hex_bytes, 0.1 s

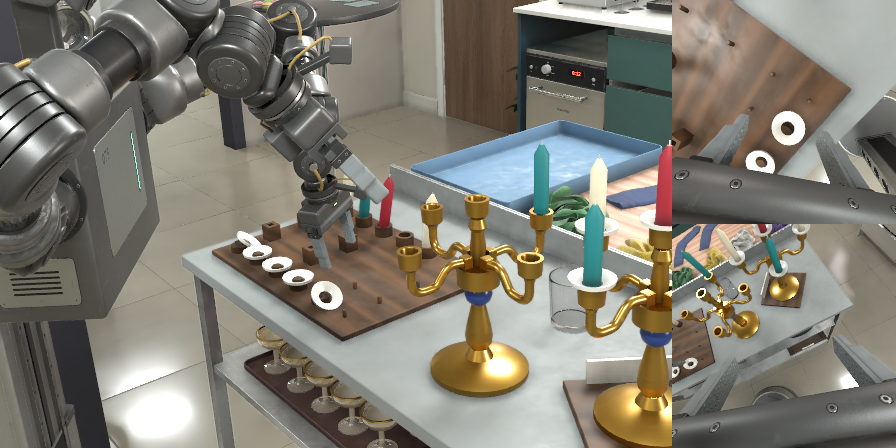R -3 363 1024, 56 78 28, 35 8 -93, 110. L -50 742 1646, 16 98 14, -55 21 -81, 80. Camera 889, -3 39 92, 100 7 0

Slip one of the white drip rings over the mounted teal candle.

8008008008008008000007678398DF7E37CF881462
